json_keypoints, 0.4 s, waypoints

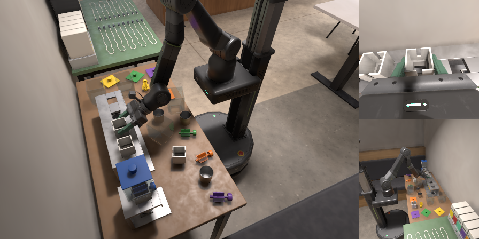R 666 195 170, 87 0 -49, 0 -100 0, 58. Base. Camera 652 853 912, -24 -61 -76, -92 39 -1
{"arm": {"points": [561.0, 194.9, 229.3, 665.6, 233.5, 170.3, 665.4, 156.0, 170.2]}, "base": [0.0, 0.0, 0.000]}

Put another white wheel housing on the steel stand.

{"arm": {"points": [561.7, 194.5, 229.7, 666.1, 242.7, 170.5, 665.9, 146.2, 170.2]}, "base": [-0.1, 0.2, 0.000]}
